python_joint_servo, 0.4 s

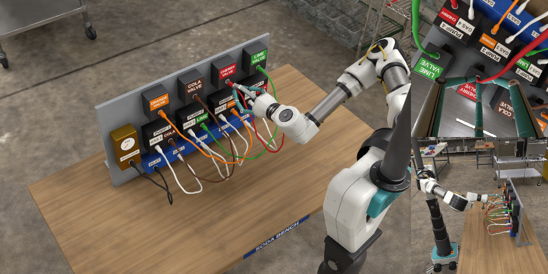R joints 84 52 -125 124 -17 -83 28, 652 -208 326, 96 -14 -24, 14 99 -1, 8, tips 0 -15 198, 6 6 197, -7 2 197. Torso joints 469. Base. Camera -272 755 1492, 51 -45 -73, -67 -74 -1
arm.servo_j([1.460, 0.900, -2.179, 2.157, -0.293, -1.441, 0.492])
arm.gripper.move(0.008)
arm.move_thumb(0.000, -0.015, 0.198)
arm.move_index(0.006, 0.006, 0.197)
arm.move_middle(-0.007, 0.002, 0.197)
torso.move(0.469)
base.move(0.000, 0.000, 0.000)

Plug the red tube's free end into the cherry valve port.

arm.servo_j([1.459, 0.899, -2.176, 2.152, -0.290, -1.436, 0.494])
arm.gripper.move(0.005)
arm.move_thumb(0.000, -0.008, 0.200)
arm.move_index(0.003, 0.002, 0.199)
arm.move_middle(-0.011, 0.006, 0.200)
